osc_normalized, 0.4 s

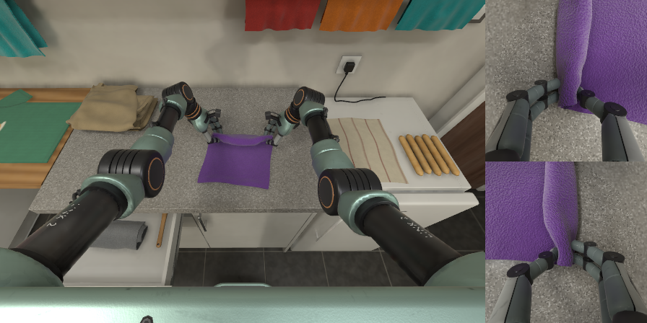R 670 -102 178, 14 41 -90, 99 -3 14, 14, tips 0 -16 145, 12 15 146, -12 15 147. L 679 99 179, 10 -41 -91, -99 4 -13, 18, tips 0 18 146, 12 -17 146, -12 -17 146. Base. Head 0 56. Camera 127 0 829, 55 0 -83, 0 -100 0

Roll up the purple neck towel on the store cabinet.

[-0.030, -0.001, 0.007, 0.000, 0.023, 0.000, 0.08, 0.000, -0.132, 0.002, 0.000, 0.132, 0.002, 0.000, 0.142, 0.004, -0.032, 0.001, 0.008, 0.000, 0.012, -0.001, 0.09, 0.000, 0.127, 0.001, 0.000, -0.127, 0.001, 0.000, -0.116, 0.002, 0.000, 0.000, 0.000, 0.000, 0.000]
